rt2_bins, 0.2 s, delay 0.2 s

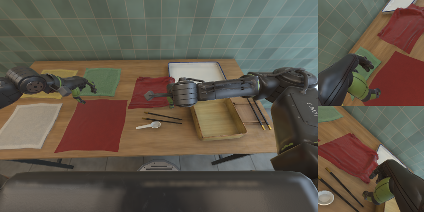R 404 -53 137, 2 -1 -100, 100 4 2, 22, tips 15 21 125, 15 72 125, 6 44 74, -10 40 66, -21 39 60. L 436 341 140, 0 1 -100, -93 37 0, 55, tips 15 -12 124, 24 -82 125, 7 -82 125, -10 -40 66, -21 -39 60. Base. Head 0 57. Camera 92 2 586, 54 0 -84, 0 -100 0

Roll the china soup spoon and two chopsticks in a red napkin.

0 117 137 124 130 128 131 197 128 128 128 128 128 128 128 128 128 128 128 128 128 128 128 125 132 128 128 128 150 110 128 128 128 128 128 128 128 128 128 128 128 128 128 128 128 128 128 128 128 128
